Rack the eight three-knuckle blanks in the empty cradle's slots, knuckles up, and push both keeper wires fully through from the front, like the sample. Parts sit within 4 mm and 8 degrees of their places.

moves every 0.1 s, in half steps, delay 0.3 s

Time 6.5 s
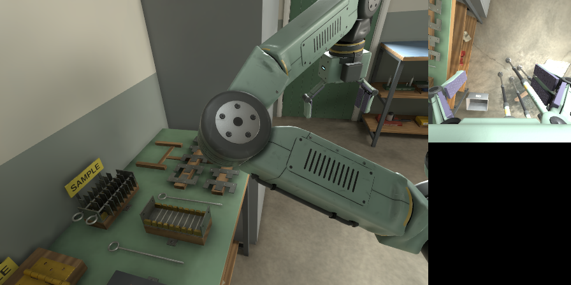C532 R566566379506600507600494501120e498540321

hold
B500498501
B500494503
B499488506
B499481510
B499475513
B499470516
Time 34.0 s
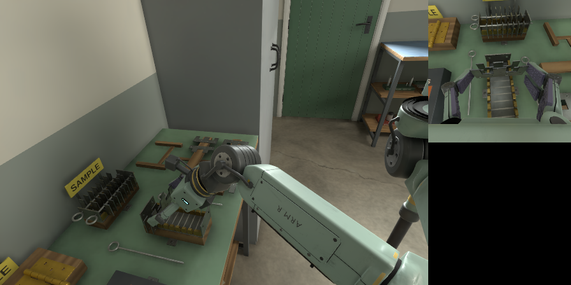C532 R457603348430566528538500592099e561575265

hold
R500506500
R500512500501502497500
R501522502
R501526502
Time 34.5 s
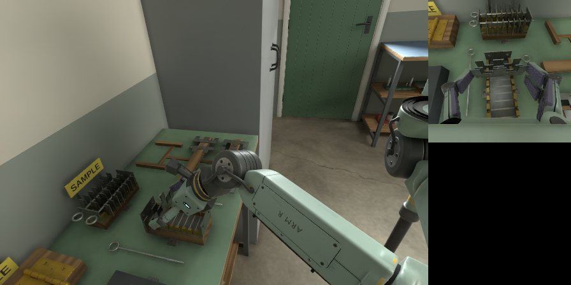C532 R458605347430565528538500593099e562576265

R501526502
R500518500
R500508500
R500506500500500500513
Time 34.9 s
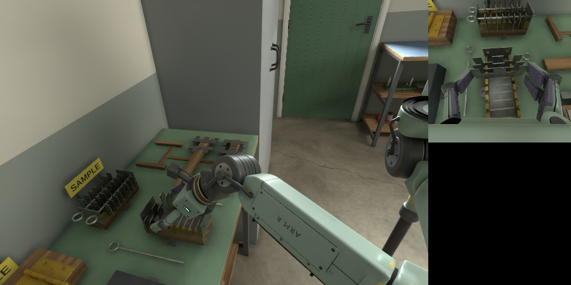C532 R458608348431566529538499592099e562578264

hold
hold
hold
R500496500
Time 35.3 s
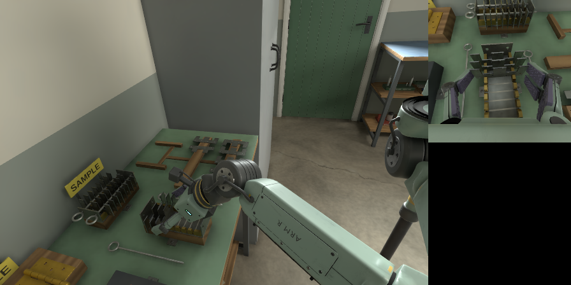C532 R458611348431566529538500592100e562580264

R500488500
R502476499
R505456502499502498500
R511444508498506492500
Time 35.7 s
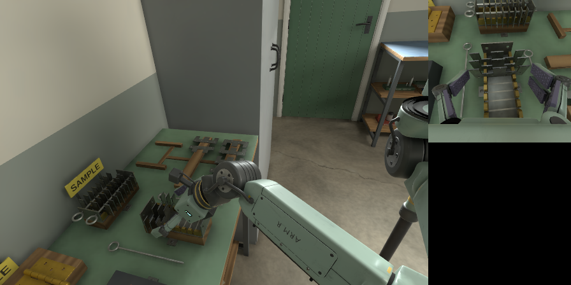C532 R458611348431566529538499592112e562580264

R521450525493518483500
R530470543487530475500
R540488560480540468500
R545500569477544462500
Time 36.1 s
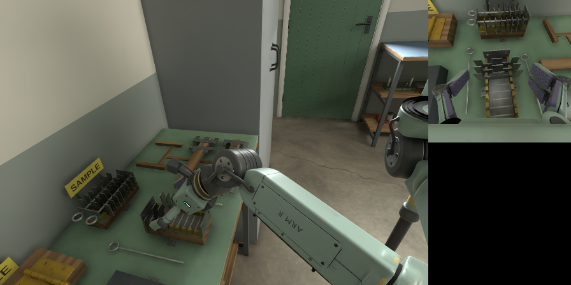C532 R459603348433568530540499592112e562574265

R548504574472548461500
R549508573468550463500
R548508572466550466500
R548510572463548470500
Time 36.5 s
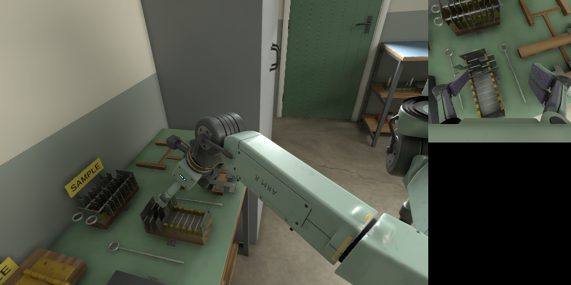C532 R467599359457583535562499579112e552564271

R549510573458550473500
R549510573455550477500
R548510572454550479500
R545512569455548484500
